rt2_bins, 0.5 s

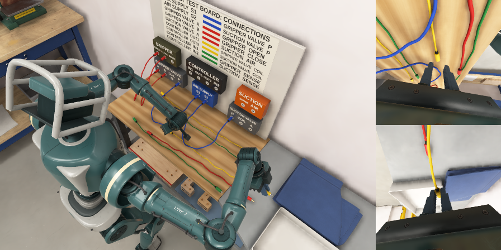R 405 -556 133, 8 -49 -87, 99 16 1, 12. L 418 -17 52, 14 48 -87, -96 26 0, 26. Base. Camera -83 -589 1105, 44 39 -81, 65 -76 -1

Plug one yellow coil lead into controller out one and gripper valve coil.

0 128 128 128 128 128 128 255 134 129 104 129 129 149 195 128 128 128
